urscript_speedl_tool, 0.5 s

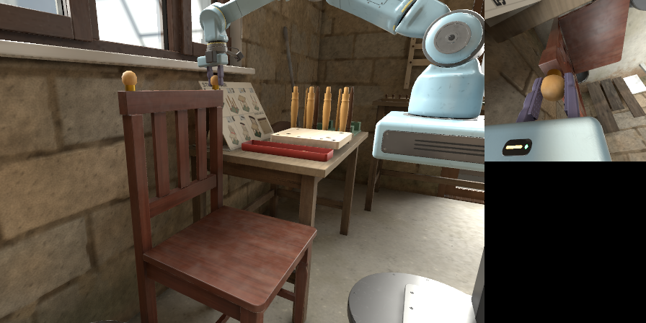R -76 -10 1011, 7 100 -4, 79 -8 -60, 32. Camera 892, 0 25 97, 100 -1 0

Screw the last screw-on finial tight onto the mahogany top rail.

speedl(in_tool([-0.027, -0.015, -0.001, 0.00, -0.16, 1.95]), a=5)
rq_move(167)
